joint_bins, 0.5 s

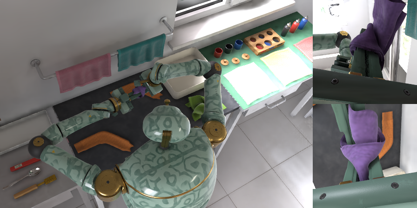R joints 112 37 -69 122 132 -120 27, 456 -102 287, 35 17 -92, 92 12 38, 12. L joints 107 39 -96 122 60 0 -167, 444 -73 300, 12 -99 -9, 94 9 33, 3. Torso joints 244. Base. Camera -289 329 1451, 46 -32 -83, -49 -87 6

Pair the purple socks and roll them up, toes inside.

128 128 128 128 128 128 128 13 127 128 129 128 128 127 128 8 128 128 128 128
